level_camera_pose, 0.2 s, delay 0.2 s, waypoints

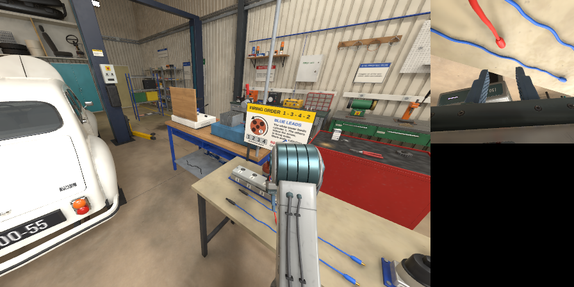R 294 554 464, 1 90 -44, 99 -6 -10, 40. Base. Camera 655, 0 43 90, 100 0 0
R573638366501590456599494490040 B500500500

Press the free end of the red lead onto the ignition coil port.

R575648364498583444600501499040
